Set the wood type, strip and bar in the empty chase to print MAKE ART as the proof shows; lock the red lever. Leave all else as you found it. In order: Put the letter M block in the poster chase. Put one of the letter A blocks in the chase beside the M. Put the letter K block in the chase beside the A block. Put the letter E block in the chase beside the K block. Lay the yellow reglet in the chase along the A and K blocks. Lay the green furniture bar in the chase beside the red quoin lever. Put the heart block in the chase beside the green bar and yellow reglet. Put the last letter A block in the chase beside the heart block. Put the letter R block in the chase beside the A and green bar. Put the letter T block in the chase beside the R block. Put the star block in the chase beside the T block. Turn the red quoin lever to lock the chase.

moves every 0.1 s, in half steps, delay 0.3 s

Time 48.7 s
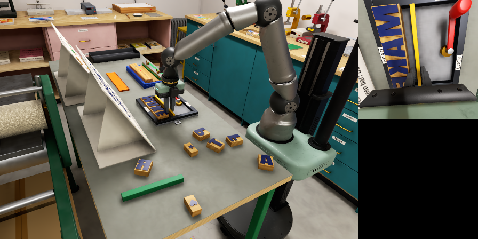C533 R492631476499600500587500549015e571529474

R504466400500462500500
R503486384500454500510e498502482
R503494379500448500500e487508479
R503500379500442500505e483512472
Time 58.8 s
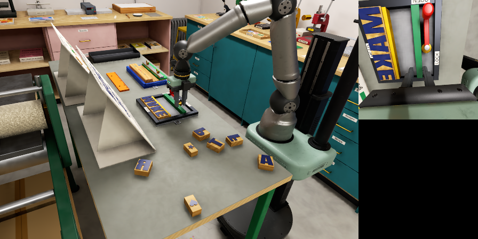C533 R503623477499600500585501553024e585523476

R508500380500458500513
R508500380500456500500
R507502378500454500508
R508502380500452500500
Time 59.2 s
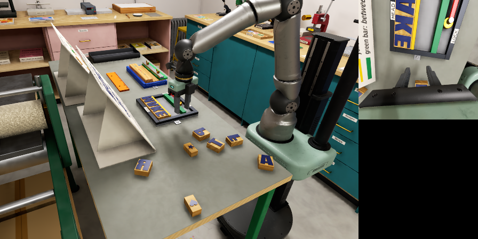C533 R505619455500600500570500571042e585523472

R508500380497452499500
R508500380497452499500
R508500380500452500500
R509502377500454500500
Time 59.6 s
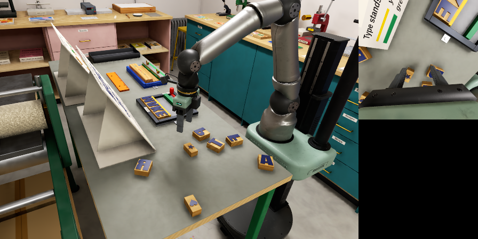C533 R507619427500600501540499591063e581525465

R507502378498456501500e458532455
R508500380498456501500
R508500380500458500500
R508500380500462500500
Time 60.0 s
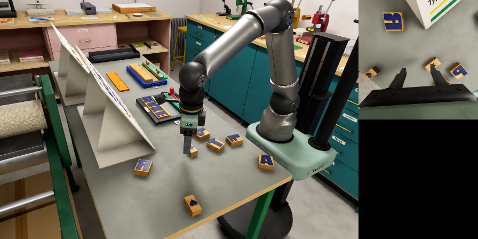C533 R508619400500600501505499600063e573531456

R506508389498468501500
R507522403498474501500
R504530434500482500500
R501532470500492500500
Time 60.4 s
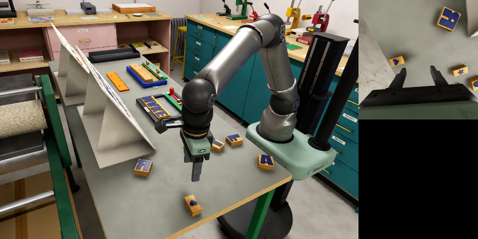C533 R510620370500600500469500595063e562543439

R500524494
R500514500
hold
hold
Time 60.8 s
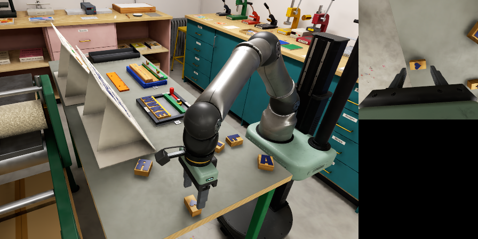C533 R511626358500600501459500591063e560549432

R500500500
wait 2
R500508500
R500516500
R500518500
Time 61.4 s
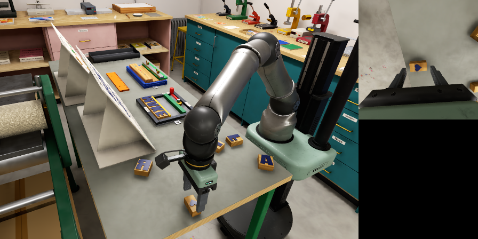C533 R511627358500600500459500591063e560549432

R500514500
R500510500
R500506500
hold
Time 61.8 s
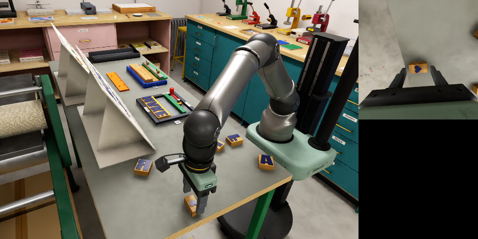C533 R511630358500600500459500591063e559550432

R500500500500500500478
hold
hold
hold
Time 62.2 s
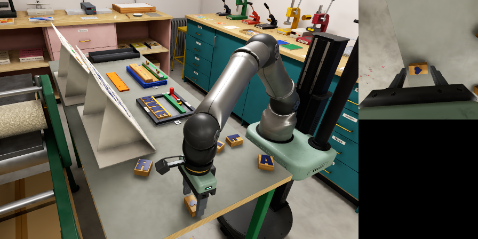C533 R511631358500600500459500591063e559550431

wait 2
R501486502
R499470504
R494448521500504500500
R491434543500510500500
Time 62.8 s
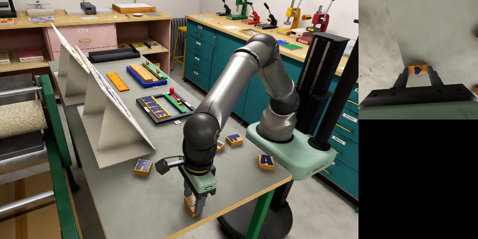C533 R511630358500600500459500591050e559550432

R484438574500518500500
R478456602500524500500
R476478615500528500500
R477492617500532500500
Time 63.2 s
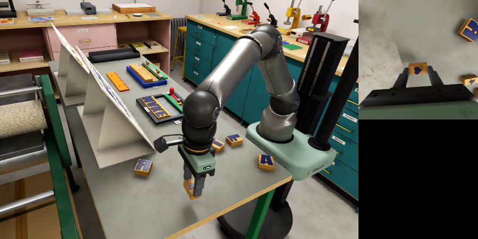C533 R510619365500600500464500593050e561545436

R475500617502534499500
R475500617502534499500
R475500617500536500500e517478553
R475500617500538500500
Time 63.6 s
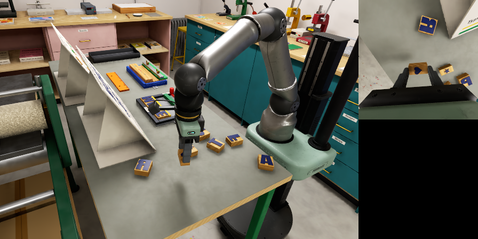C533 R503615394500600500490500599050e568534453

R473500620500540500500
R475498617500540500500
R475498619502540499500
R475500617502540499500
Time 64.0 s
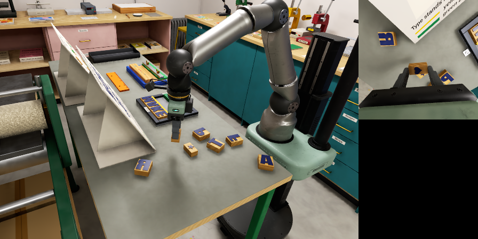C533 R498615420500600500519500598050e573529464

R475502617500540500500
R475500617500538500500
R475498617500538500500
R475500617500536500500
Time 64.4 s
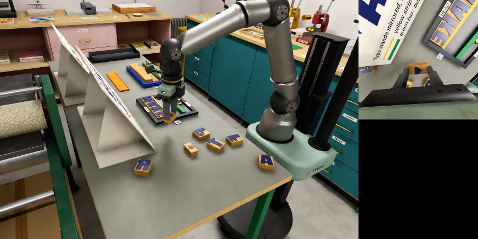C533 R492615447500600500549500587050e575527470

R475500617500534500500
R475500617502534499500
R475500619502532499500
R476502615501528502500
